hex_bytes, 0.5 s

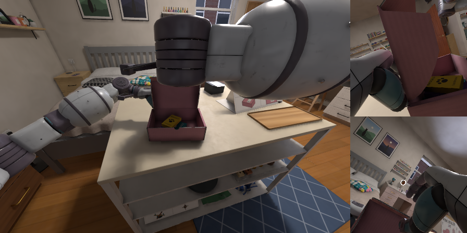R -11 98 441, 0 71 71, 0 -71 71, 55, tips 22 21 153, 29 96 154, 6 96 154. L -41 318 538, 59 80 -14, -81 56 -19, 13, tips 21 -41 153, 30 -75 154, 6 -74 154. Base. Head 4 34. Camera 1180, 0 56 83, 100 0 0

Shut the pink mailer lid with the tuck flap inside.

7F78B48199D77FE7FE87D800800800800800800800800800800800800800800800E438008008007F28037FF800800800800800800800800
